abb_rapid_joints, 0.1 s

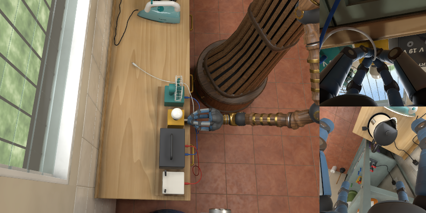R joints -18 104 73 139 -109 -93 -81, 333 -508 447, 5 0 -100, 75 -66 4, 195, tips 0 -110 179, 109 0 179, 0 109 179, -109 0 179. L joints 85 65 -144 95 -106 -44 108, 629 369 42, 92 -38 -7, 27 76 -59, 4, tips 0 11 179, 12 0 179, 0 -12 179, -12 0 178. Torso joints 432. Base. Camera 960 671 1560, -13 -28 -95, -92 39 1
T_ROB_R: MoveAbsJ [-18.4,103.9,72.7,138.5,-109.4,-92.6,-80.9], vmax, fine, tool0;
T_ROB_R: g_MoveTo 195.4;
T_ROB_R: Set_thumb [0.0,-109.6,178.9];
T_ROB_R: Set_index [109.4,0.0,179.0];
T_ROB_R: Set_middle [0.0,109.4,179.0];
T_ROB_R: Set_ring [-109.4,0.0,179.0];
T_ROB_L: MoveAbsJ [85.3,65.5,-144.4,95.0,-105.7,-43.6,107.6], vmax, fine, tool0;
T_ROB_L: g_MoveTo 3.6;
T_ROB_L: Set_thumb [0.0,11.1,179.4];
T_ROB_L: Set_index [12.3,-0.4,178.7];
T_ROB_L: Set_middle [-0.4,-12.1,178.8];
T_ROB_L: Set_ring [-11.6,0.3,178.1];
Set_torso [432.3];
Set_base [0.0,0.0,0.0];

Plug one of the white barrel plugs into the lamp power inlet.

T_ROB_R: MoveAbsJ [-18.4,103.9,72.7,138.5,-109.3,-92.6,-80.9], vmax, fine, tool0;
T_ROB_L: MoveAbsJ [85.3,65.4,-144.4,95.0,-105.7,-43.5,107.5], vmax, fine, tool0;
T_ROB_L: g_MoveTo 22.0;
T_ROB_L: Set_thumb [0.0,24.1,180.4];
T_ROB_L: Set_index [23.3,-0.4,178.7];
T_ROB_L: Set_middle [-0.4,-23.1,178.8];
T_ROB_L: Set_ring [-23.6,0.3,179.1];
Set_base [-0.1,0.0,0.0];
